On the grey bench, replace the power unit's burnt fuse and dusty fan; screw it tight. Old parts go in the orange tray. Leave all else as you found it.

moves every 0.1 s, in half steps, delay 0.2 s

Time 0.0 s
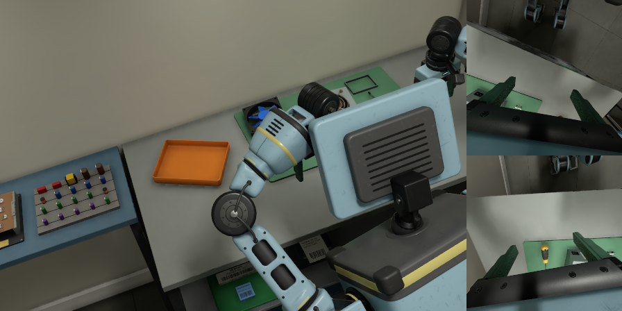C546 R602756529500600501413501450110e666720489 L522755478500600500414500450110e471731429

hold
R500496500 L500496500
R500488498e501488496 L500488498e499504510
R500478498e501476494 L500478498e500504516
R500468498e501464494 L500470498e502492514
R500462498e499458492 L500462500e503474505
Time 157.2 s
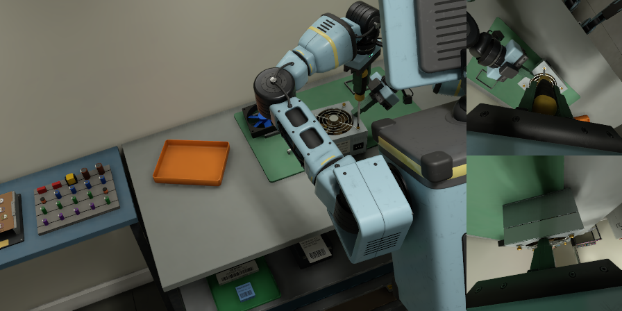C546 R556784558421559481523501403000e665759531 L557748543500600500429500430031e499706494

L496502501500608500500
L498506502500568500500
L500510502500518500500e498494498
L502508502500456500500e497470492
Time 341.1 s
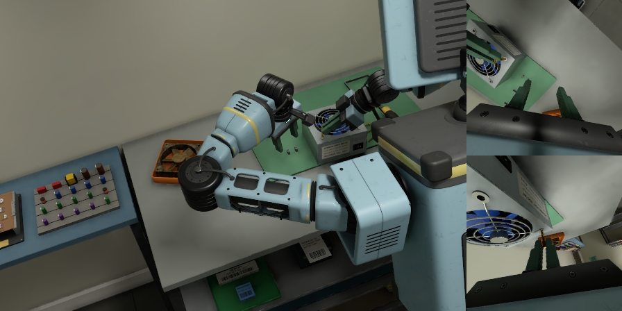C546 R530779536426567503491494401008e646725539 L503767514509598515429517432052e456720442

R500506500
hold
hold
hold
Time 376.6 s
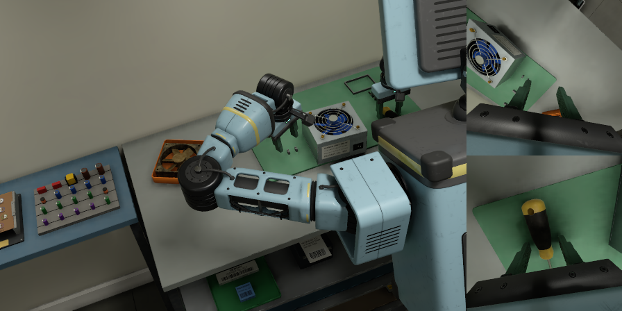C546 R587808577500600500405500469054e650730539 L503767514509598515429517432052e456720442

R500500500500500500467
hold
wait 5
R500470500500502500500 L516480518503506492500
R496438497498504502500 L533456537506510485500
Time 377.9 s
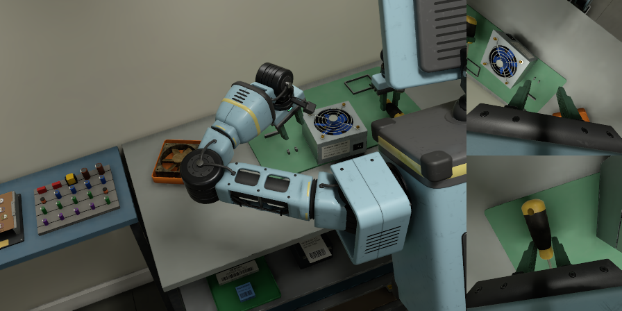C546 R585794576496600498403496477030e653721540 L511757522522596519426529439052e458717450

R439432463469570530500 L556426560514516474500
R439436463464570527500 L556428560516518476500
R435436460458570526500e508496499 L560436561516516476500e525490550
R435436460452568524500e508496501 L560450559515514478500e530494547
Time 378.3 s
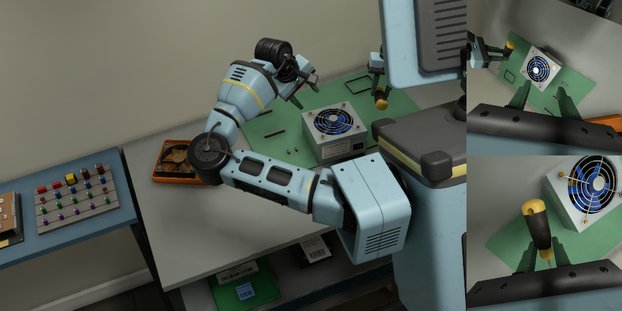C546 R573777569472595486407476527030e656719540 L523740535542587524426549453052e463716461

R437434461447566521500e506500501 L556480548512510484500e526504542
R441438463445560518500 L551510538508506489500
R448444470452550513500 L541526526
R461458476460536510500 L532532519502500498500
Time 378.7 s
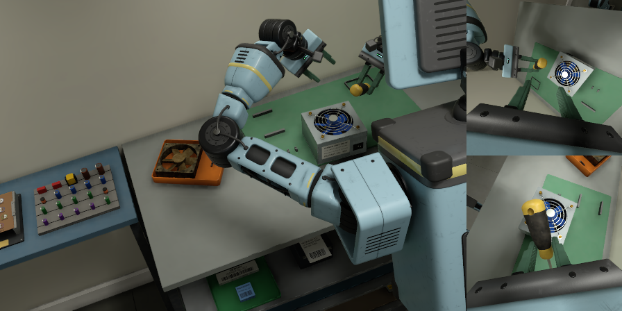C546 R559762560446580473437483576030e657719540 L536733547556578527430563465052e469716470

R478476487477520507500 L519522509
R494492497
hold
hold
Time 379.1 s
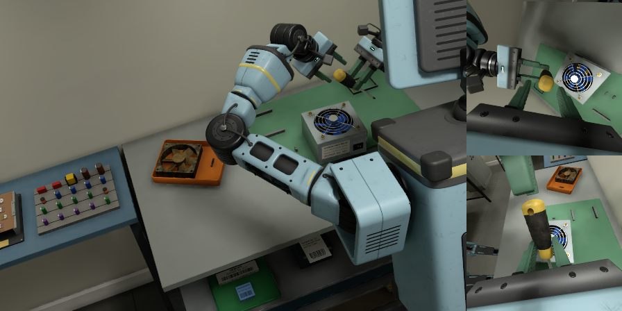C546 R552755556435569468457500590030e657720540 L541738551558577528431564467052e471718473

hold
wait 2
L508516503
L515530506
L521536507
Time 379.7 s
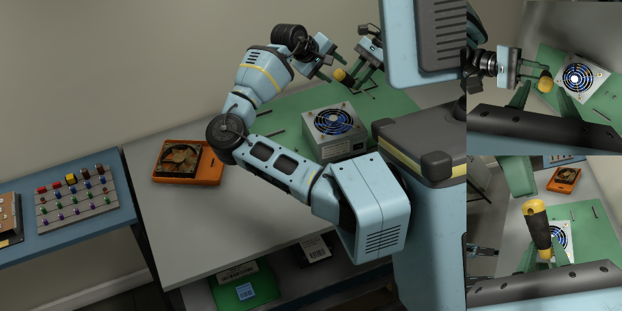C546 R552755556435569468456500590030e657720540 L541738551558577528431564467052e471719473

L521532509
L523532511
L523530511
L523528511
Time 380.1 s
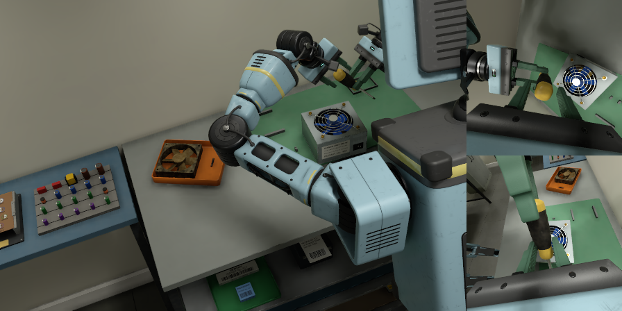C546 R552755556435569468456500590030e657720540 L545745552558577528431564467052e472721475

L519526509
L511516506
hold
L500500500
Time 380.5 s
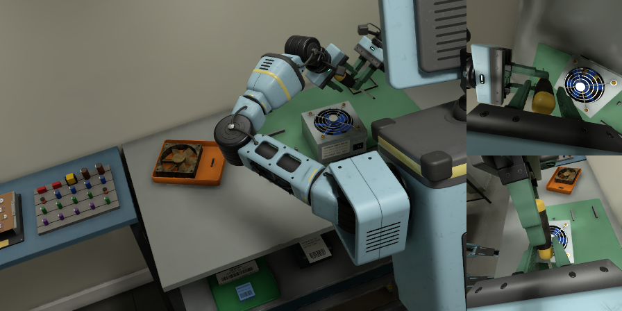C546 R552755556435569468456500590030e657720540 L550751554558577528431564467052e475724478

L500500500500500500460
L500500500500500500460
L500500500500500500460
L498500500500500500469
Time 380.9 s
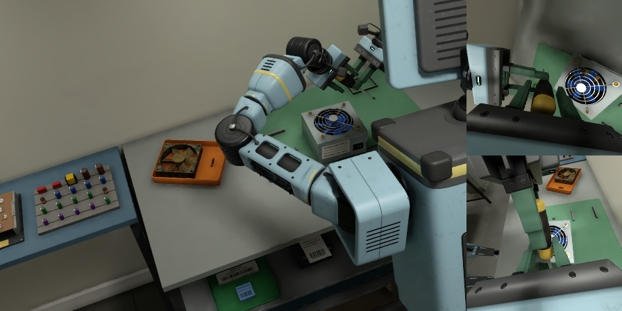C546 R552755556435569469456500590030e657720540 L550752555558577528431564467043e475724478

hold
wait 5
R500500500500500500522
hold
hold
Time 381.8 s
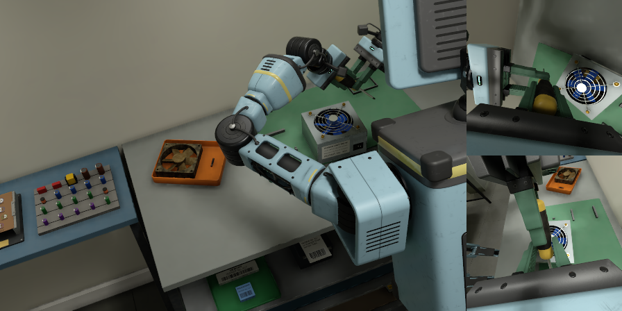C546 R552755556435569469456500590030e657720540 L551752555558577528431564467031e475724478

L502498498500500500500
hold
hold
hold
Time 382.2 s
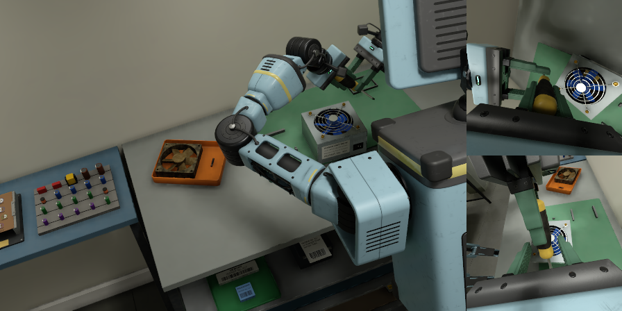C546 R552755556435569469456500590052e657720540 L551752554557577528431564466031e475724478

hold
R521478509
R542456518
R555442526502498502500 L500498500
R557446528509490505500
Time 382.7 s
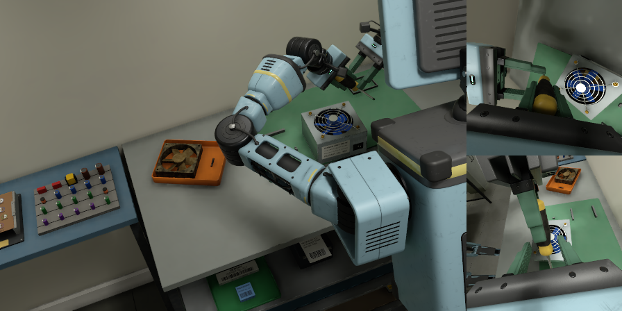C546 R555752558435569469457500590052e658719540 L550752554558577528431564467031e475724478

R547470527534468519500e533496499
R530500518558444531500e527516498 L498498500496496499500
R517522510570432536500e518536499 L493496495479474495500
R509528507574430537500e514542498 L489490490461450490500
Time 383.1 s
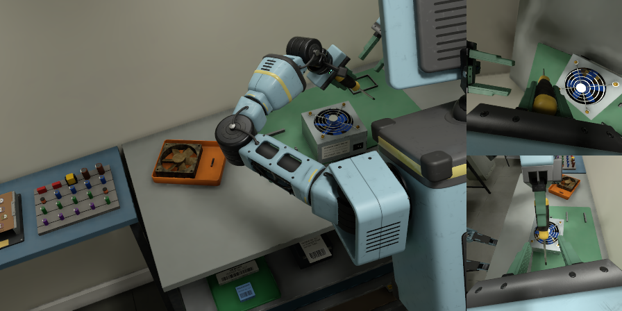C546 R566744563433568470443480580052e666716539 L550752554557577528431564466031e475724478

R507536505576430537500e514544498 L484490486447430488500
R506532503578430537460e514540498 L480484483439416489500
R506530501578432535460 L478486483437410489500e499458496
R506530499580432536460 L480488483439408489500e503454496
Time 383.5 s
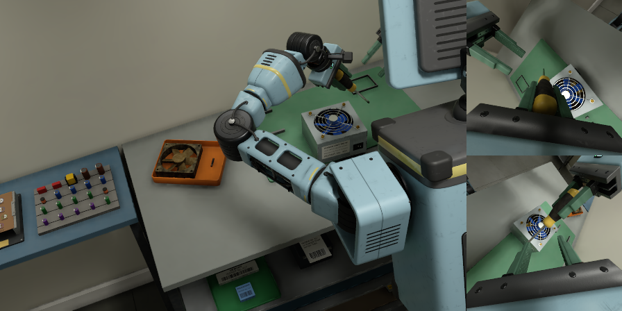C546 R568750565430566472429432518052e670725539 L548750552551582526458550424031e474720477

R508528499582432534466 L480486483443404490500
R508530497580434532500 L482488483447402492500
R511534495580434532500 L480492481448400495500
R509532493582434532500 L482490483452400495500
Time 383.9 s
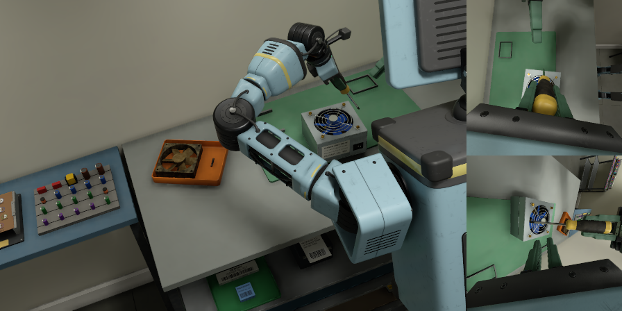C546 R570756565427564476457430443012e673733538 L543747548541589520526510404031e475710477

R502538488585436530500e518538488 L482490485456398496500e507462497
R488548486581442528500e508536489 L482490483458396498500e508460497
R458556480558458520500e481538493 L482490483460394500500e510462497
R433558476533476511500 L482492485464394501500e512462498
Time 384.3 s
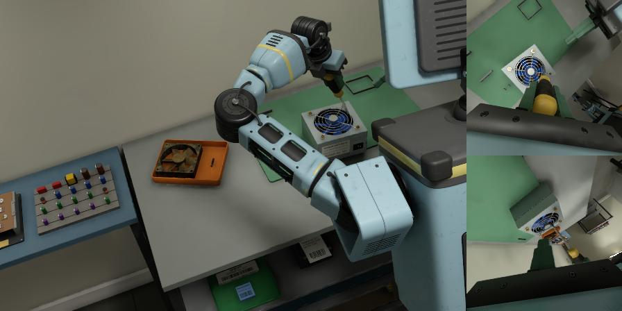C546 R571764563424561479508477403000e677742535 L539745545530594515585481450031e476703476

R430554478514490504500 L482496485467394503500
R444538484 L482494483471394504500
R469522490500500500500 L484494484475390507500
L484496484477390509500
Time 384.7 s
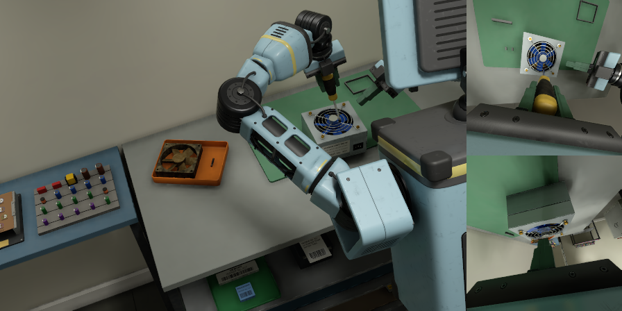C546 R558776558422560480524500403000e670750534 L535744541518598509593480531031e478695475

L484496484480392509500e519462497
L484498486484394510500e519462495
L486498488488406510500
L487498490493426509500
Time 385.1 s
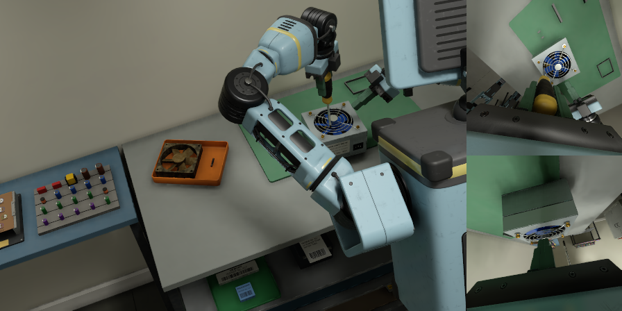C546 R556778557422560480524500403000e666751534 L531743538506600504540494591031e481688474

L495498495495458505500
hold
L500500500
hold
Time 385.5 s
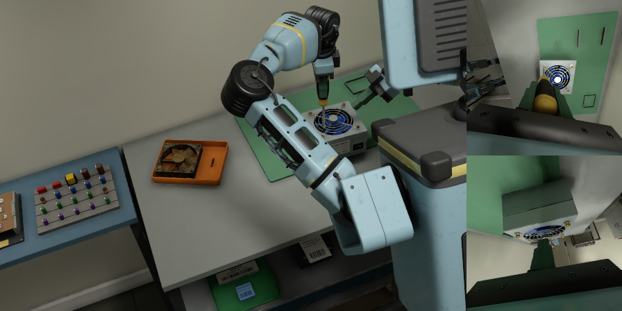C546 R555777557422560480524500403000e667751534 L529743536500600500496500600031e484683474

hold
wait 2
R500518502 L496508499
R500534502 L492518501
R500534500 L492520501
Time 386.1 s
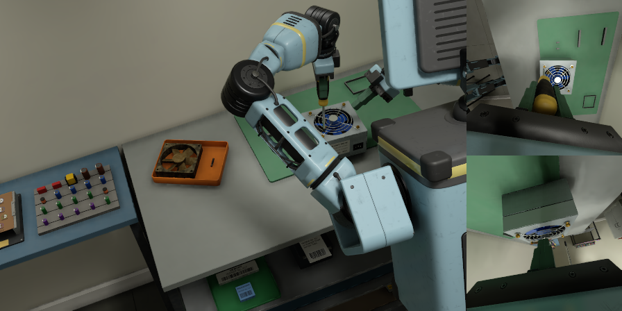C546 R556778558422560480524500403000e667751534 L529743536500600500496500600031e484683474

R500522500 L496514501
R500520498 L500510500
R500520498 L502510500
L500508500
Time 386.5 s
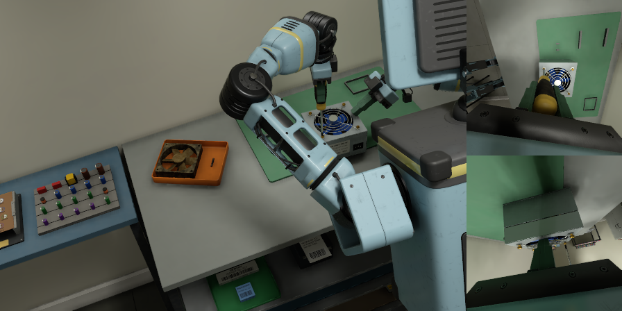C546 R555784558422560481524500403000e666755533 L528747536500600500496500600031e483685474

hold
hold
hold
hold
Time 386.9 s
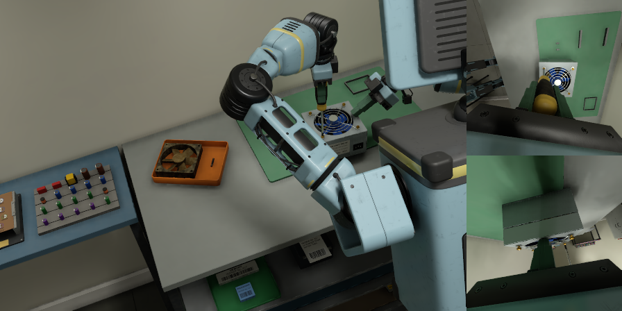C546 R555784558422559481524500403000e666756533 L528747536500600500496500600031e483685474

hold
L500506502500508500500
L500506502500548500500
L499506504500592500500
L501506504500614500500e495522509
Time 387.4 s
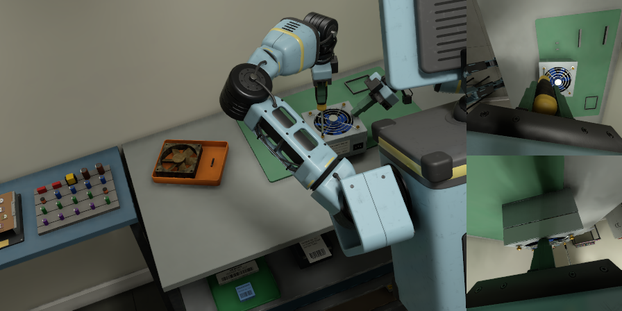C546 R555784558421559481524500403000e666756533 L528747536500600500503500600031e483686474

L501506504500620500500
L501506504500620500500e497518508
L501506504500620500500
L504506503500620500500
